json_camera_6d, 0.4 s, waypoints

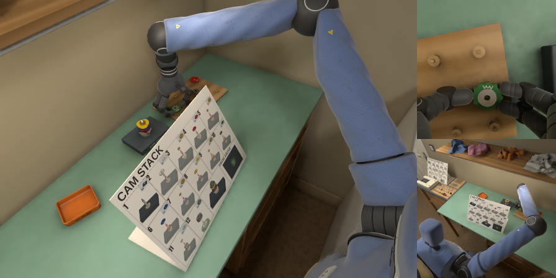R -134 -121 1072, 4 66 75, -78 49 -39, 37, tips 0 -31 159, 15 28 160, -15 29 160. Base. Camera 738, -3 -66 -75
{"arm": {"position": [-0.134, -0.121, 1.072], "rotation": [0.624, 0.570, -0.534, -0.780, 0.488, -0.391], "gripper": 0.037, "thumb": [0.000, -0.031, 0.159], "index": [0.015, 0.028, 0.160], "middle": [-0.015, 0.029, 0.160]}, "base": [0.000, 0.000, 0.000]}

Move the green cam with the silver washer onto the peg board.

{"arm": {"position": [-0.135, -0.118, 1.075], "rotation": [0.624, 0.570, -0.534, -0.780, 0.488, -0.391], "gripper": 0.045, "thumb": [0.000, -0.036, 0.159], "index": [0.015, 0.033, 0.160], "middle": [-0.015, 0.033, 0.160]}, "base": [0.000, 0.000, 0.000]}
